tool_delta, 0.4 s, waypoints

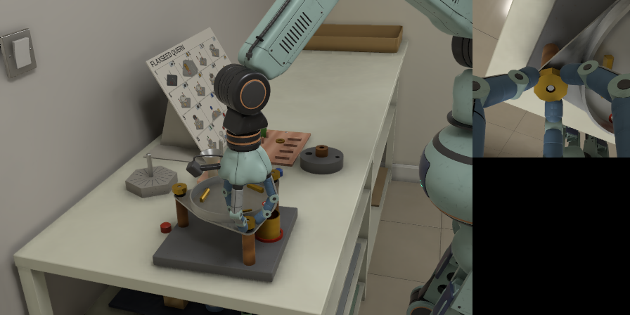R -5 526 881, 0 100 0, 35 0 94, 24, tips 0 -21 145, 19 7 145, -16 12 145. Base. Camera 647, -2 41 91, 100 5 0

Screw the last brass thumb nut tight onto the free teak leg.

R500500486500500457504t500498500i502502500m498501500 B500500500
